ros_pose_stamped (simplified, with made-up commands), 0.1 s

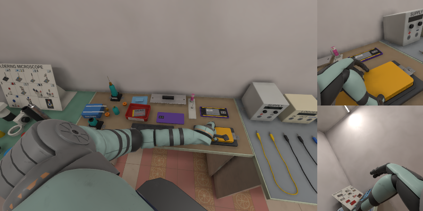R 296 -394 159, 100 5 8, 2 -93 36, 81, tips 13 -10 103, 18 89 104, 3 90 105. L 527 30 32, 27 -47 -84, -87 -49 0, 43, tips 14 -3 100, 13 -79 100, 5 -38 53. Base. Head 37 45. Camera 99 48 658, 50 42 -76, 60 -80 -5
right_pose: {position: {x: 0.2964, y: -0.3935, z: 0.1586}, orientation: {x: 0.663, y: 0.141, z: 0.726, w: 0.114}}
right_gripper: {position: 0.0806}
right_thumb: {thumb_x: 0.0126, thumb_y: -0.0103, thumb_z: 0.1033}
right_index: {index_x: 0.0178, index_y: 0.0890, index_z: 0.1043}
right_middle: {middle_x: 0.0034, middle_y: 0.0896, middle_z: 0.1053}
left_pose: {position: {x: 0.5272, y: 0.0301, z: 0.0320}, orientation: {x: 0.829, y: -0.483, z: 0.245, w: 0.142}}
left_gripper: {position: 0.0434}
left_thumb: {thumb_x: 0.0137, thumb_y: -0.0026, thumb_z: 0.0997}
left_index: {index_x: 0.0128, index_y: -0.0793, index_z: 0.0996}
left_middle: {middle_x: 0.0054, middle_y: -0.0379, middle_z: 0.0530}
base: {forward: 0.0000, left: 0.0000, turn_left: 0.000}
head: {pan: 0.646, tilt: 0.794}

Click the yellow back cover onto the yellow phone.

right_pose: {position: {x: 0.2965, y: -0.3937, z: 0.1586}, orientation: {x: 0.663, y: 0.141, z: 0.726, w: 0.114}}
left_pose: {position: {x: 0.5265, y: 0.0299, z: 0.0283}, orientation: {x: 0.829, y: -0.483, z: 0.245, w: 0.142}}
left_gripper: {position: 0.0285}
left_thumb: {thumb_x: 0.0131, thumb_y: -0.0148, thumb_z: 0.0981}
left_index: {index_x: 0.0136, index_y: -0.0631, index_z: 0.0987}
left_middle: {middle_x: 0.0054, middle_y: -0.0380, middle_z: 0.0529}
base: {forward: -0.0001, left: 0.0001, turn_left: 0.000}
head: {pan: 0.644, tilt: 0.793}
